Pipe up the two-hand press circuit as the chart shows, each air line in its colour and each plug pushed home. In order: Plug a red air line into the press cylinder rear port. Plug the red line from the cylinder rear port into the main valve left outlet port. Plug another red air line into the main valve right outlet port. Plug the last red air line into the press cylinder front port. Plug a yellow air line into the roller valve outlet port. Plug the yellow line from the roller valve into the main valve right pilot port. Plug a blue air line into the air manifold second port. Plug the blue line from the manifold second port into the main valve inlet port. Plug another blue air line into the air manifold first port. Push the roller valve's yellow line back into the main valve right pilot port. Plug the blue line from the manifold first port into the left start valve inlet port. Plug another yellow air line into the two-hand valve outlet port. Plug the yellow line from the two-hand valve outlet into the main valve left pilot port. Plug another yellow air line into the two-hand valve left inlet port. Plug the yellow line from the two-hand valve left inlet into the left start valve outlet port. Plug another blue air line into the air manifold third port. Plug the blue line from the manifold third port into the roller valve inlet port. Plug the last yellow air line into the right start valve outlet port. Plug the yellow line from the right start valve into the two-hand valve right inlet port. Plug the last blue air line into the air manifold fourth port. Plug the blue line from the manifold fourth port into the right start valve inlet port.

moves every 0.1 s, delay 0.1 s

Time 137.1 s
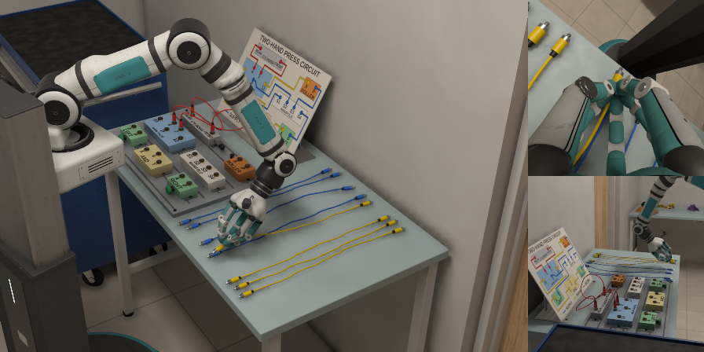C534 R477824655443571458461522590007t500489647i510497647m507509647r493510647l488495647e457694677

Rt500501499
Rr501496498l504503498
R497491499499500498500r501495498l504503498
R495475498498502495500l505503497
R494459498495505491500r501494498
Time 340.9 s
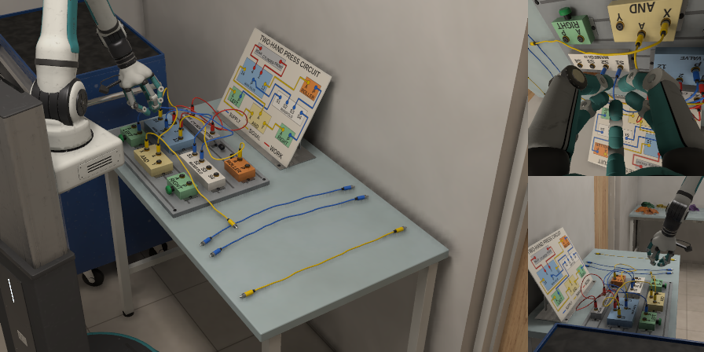C534 R421785761542590486537497593024t500480645i518494645m512517645r489516645l482494645e383649707

R530500463479470499500t500498501i503499501m501501501r498502501l496499501
R529500463479471500500i505498503r497504503
R529500464478471500500i507498504
R529500464477471501500l496499502
R530500464477472503500
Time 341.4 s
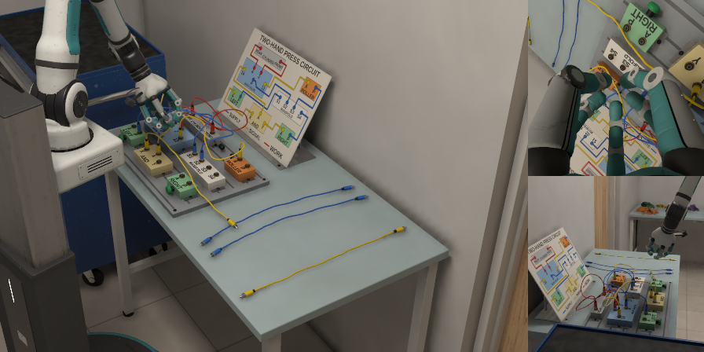C534 R437785741551583478481536591027t500478646i521493647m513517646r487517647l479493646e387647703

R530500463476473504500
R530500463476473504500
R531502463475474506500
R531505462474475507500
R529511464474476509500
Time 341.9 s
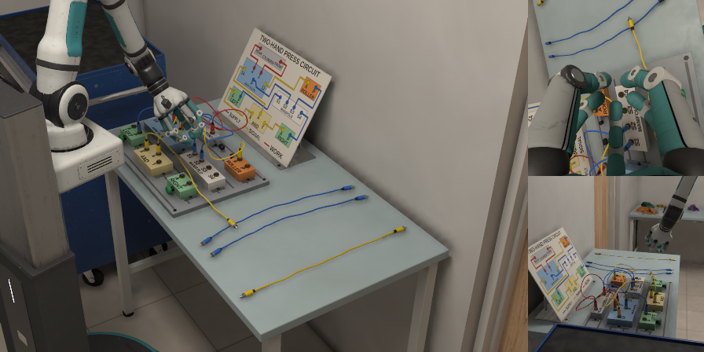C534 R454786720556576468438564545028t500478647i521493647m513518646r487517647l478493647e394648700

R526519468474477511500
R522527474474478512500
R517534480475478514500
R514540484476477515500
R512542486477477516500
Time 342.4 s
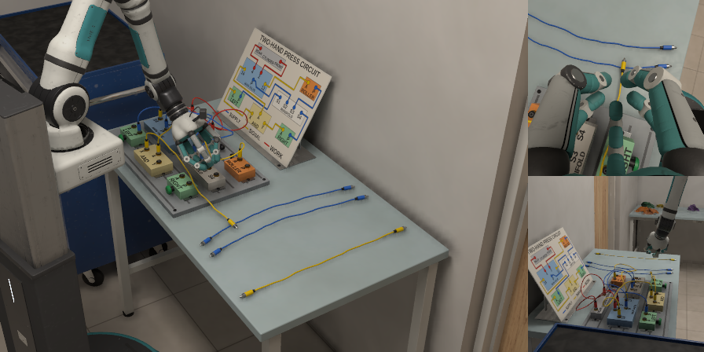C534 R465802707554572456416552483028t500478647i521493647m513518646r487517647l478493647e412659712

R510543486479478516500
R509543487482481514500
R507537490488488510500
R506528492494495506500
R503515495
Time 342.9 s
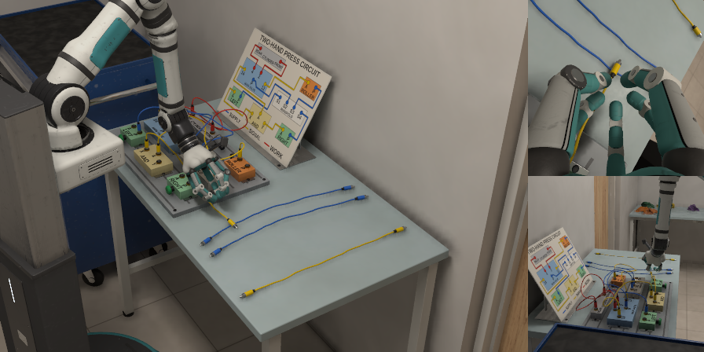C534 R470823701550571450417522448028t500478646i521493647m513518646r487517647l478493647e428678722

hold
hold
hold
R504506494
R509512488500499500500
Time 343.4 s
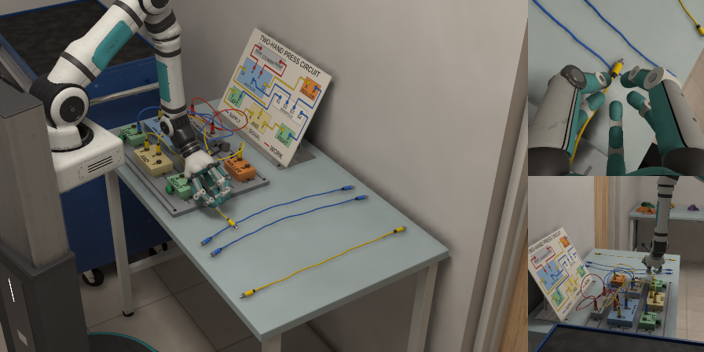C534 R471825700550571450418522448028t500478646i521493647m513518646r487517647l478493647e430680722

R511514485500498500500
R510513485501498500500
R507513488
R506513492
R504510495
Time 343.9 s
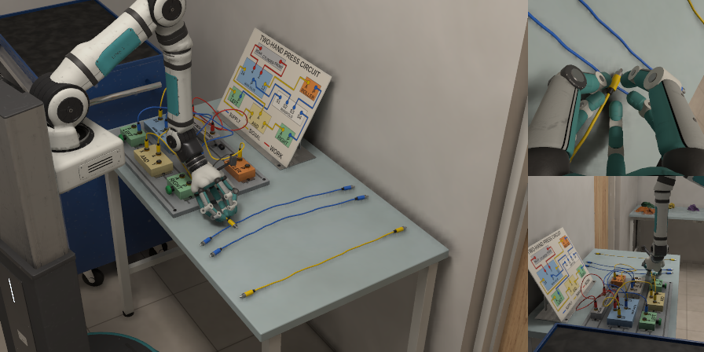C534 R476833694551571452419522446028t500478646i521493647m513518646r487517647l478493647e438687719

R502506497
R500503498
Rr497502501
R500502499r496503501l496500502
Rl495500502
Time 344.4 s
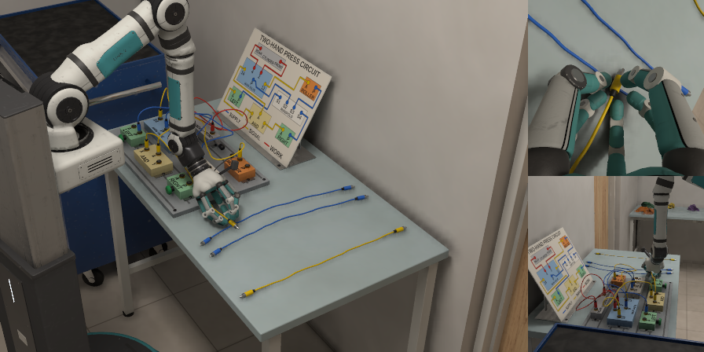C534 R477834693551571452419522446026t500478647i521493647m513518646r490516645l482493645e439688719

Rr495504502l494500502
Rr494504503l493500503
R500501498t500502500i498501500m499499500r496501502l497501502
R501502497t500505500i494502500m497496500r500498502l501502502
R501503496t500509500i491503500m495494500r502495501l505503501
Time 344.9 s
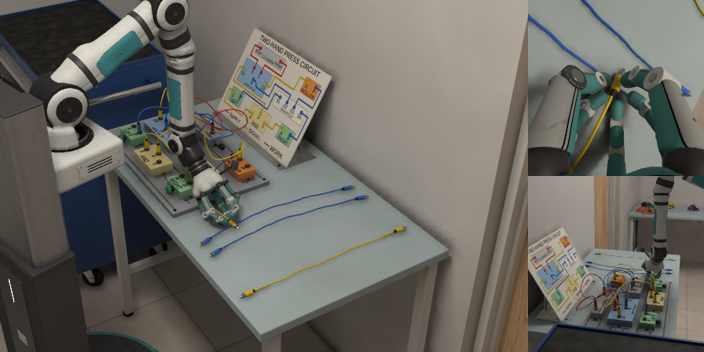C534 R477835693551571452419522446024t500479647i520494647m513517646r490515645l483493645e439688719

R500503497t500510500m494492500r504493501l507504501
R499503498t500505500i494502499m497496500r500497501l502502501
R499502499t500504500i495501499m497496500r501497501l502502501
R498502500t500504498i494502498m497496498r500497499l502502499
R498503500t500507496i491503495m494493495r503494496l506504496
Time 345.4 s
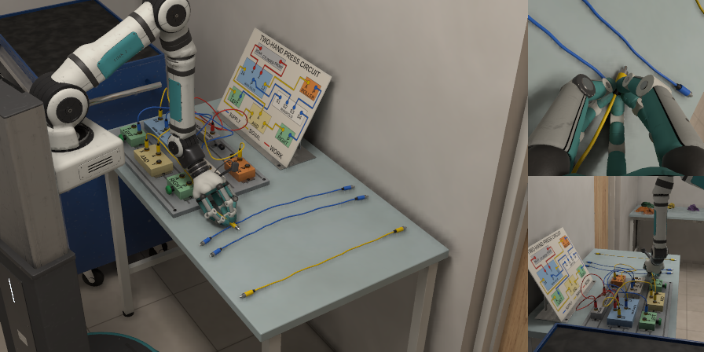C534 R477835693551571452419522446009t500487647i513496647m508510647r495510646l490495646e439689719

R498503500t500507496i490503495m494493495r502493496l506504496
Rr502494497
hold
hold
R499501500
R499496500
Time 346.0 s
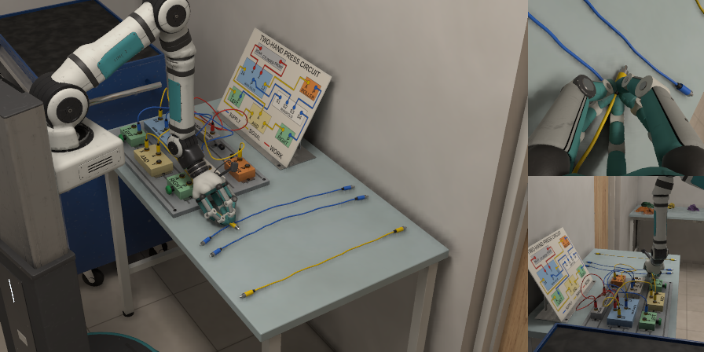C534 R476836693552571451419522446006t500489646i512496647m508508646r495509645l491496645e439690720

R498487500l506503497
R499472499
R499465499
R499477499t500501501i500501500m500500501r498500501l499500501
R500493499t500503499i495502497m498498498r502496498l504502498
